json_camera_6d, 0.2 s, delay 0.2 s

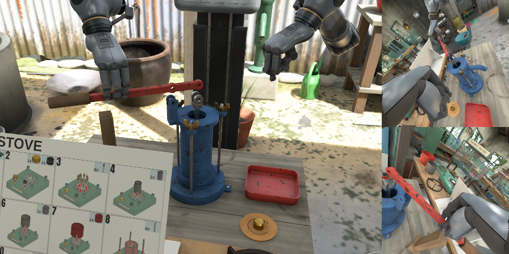R -168 -82 822, 0 86 51, 43 46 -77, 6, tips 17 34 123, 24 58 124, 6 55 125, -13 53 121. L 207 -124 872, 0 86 50, 92 -20 34, 0, tips 25 -43 81, 23 -47 124, 6 -44 75, -13 -40 67. Base. Camera 685, 0 -86 -51
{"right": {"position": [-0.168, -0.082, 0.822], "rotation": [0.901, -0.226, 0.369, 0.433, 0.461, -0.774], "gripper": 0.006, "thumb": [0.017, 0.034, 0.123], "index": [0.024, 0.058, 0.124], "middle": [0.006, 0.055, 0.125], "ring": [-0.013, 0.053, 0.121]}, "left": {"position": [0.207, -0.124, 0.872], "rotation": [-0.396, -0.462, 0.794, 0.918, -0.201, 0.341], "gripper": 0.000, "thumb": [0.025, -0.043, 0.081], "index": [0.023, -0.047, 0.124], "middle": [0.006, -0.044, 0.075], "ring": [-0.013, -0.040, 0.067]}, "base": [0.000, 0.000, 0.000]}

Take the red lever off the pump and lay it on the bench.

{"right": {"position": [-0.177, -0.127, 0.884], "rotation": [0.939, -0.181, 0.292, 0.344, 0.487, -0.803], "gripper": 0.000, "thumb": [0.022, 0.067, 0.107], "index": [0.023, 0.039, 0.115], "middle": [0.006, 0.045, 0.119], "ring": [-0.012, 0.047, 0.119]}, "left": {"position": [0.207, -0.125, 0.872], "rotation": [-0.396, -0.462, 0.794, 0.918, -0.201, 0.342], "gripper": 0.000, "thumb": [0.025, -0.043, 0.081], "index": [0.023, -0.049, 0.125], "middle": [0.006, -0.044, 0.075], "ring": [-0.013, -0.040, 0.067]}, "base": [0.000, 0.000, 0.000]}
